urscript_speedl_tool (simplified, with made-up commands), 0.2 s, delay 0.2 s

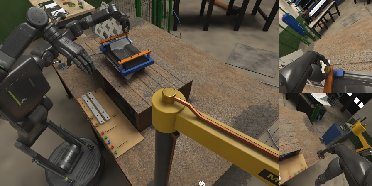R -272 451 595, -1 100 0, 94 0 -33, 96, tips 15 -12 123, 21 106 124, 4 106 125, -13 107 122, -28 104 102. L -147 693 1362, 0 100 0, -45 0 -89, 7, tips 6 -31 125, 26 -61 126, 6 -45 75, -10 -41 66, -22 -40 60. Base. Camera 1090, -4 73 69, 100 5 0

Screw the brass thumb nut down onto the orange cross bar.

right: speedl(in_tool([0.000, 0.000, 0.000, 0.00, 0.00, 0.00]), a=5)
right: rq_move(0)
right: set_thumb([0.000, 0.000, 0.000])
right: set_index([0.000, 0.000, 0.000])
right: set_middle([0.000, 0.000, 0.000])
right: set_ring([0.000, 0.000, 0.000])
right: set_little([0.000, 0.000, 0.000])
left: speedl(in_tool([0.000, 0.000, 0.000, 0.00, 0.00, 0.00]), a=5)
left: rq_move(243)
left: set_thumb([-0.037, 0.041, 0.006])
left: set_index([0.031, -0.042, 0.009])
left: set_middle([0.000, 0.000, 0.000])
left: set_ring([0.000, 0.000, 0.000])
left: set_little([0.000, 0.000, 0.000])
set_base([0.000, 0.000, 0.00])
